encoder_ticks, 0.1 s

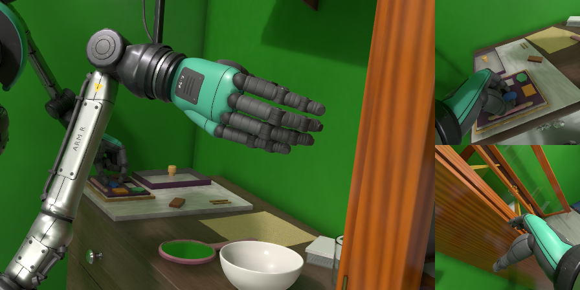R joints 28 25 6 144 -14 -94 108, 486 -361 1190, 98 5 -18, 4 -100 -3, 96, tips 15 -12 123, 21 106 124, 4 106 125, -13 107 122, -28 104 102. L joints 19 115 -72 99 41 25 89, 325 560 821, 15 -39 -91, -94 -35 -1, 10, tips 17 -29 124, 16 -66 125, 6 -43 71, -10 -40 63, -21 -39 57. Torso joints 239. Base. Camera 260 -1123 1312, 18 96 -22, 98 -16 10
2363,2334,2121,3684,1886,976,3282,96,15,-12,123,21,106,124,4,106,125,-13,107,122,-28,104,102,2270,3361,1224,3172,2514,2333,3060,10,17,-29,124,16,-66,125,6,-43,71,-10,-40,63,-21,-39,57,239,0,0,2048

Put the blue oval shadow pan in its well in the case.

2364,2334,2119,3684,1885,975,3282,96,15,-12,123,21,106,124,4,106,125,-13,107,122,-28,104,102,2270,3359,1223,3171,2515,2334,3058,21,14,-20,124,15,-71,126,6,-43,73,-10,-40,66,-21,-39,59,239,0,0,2048
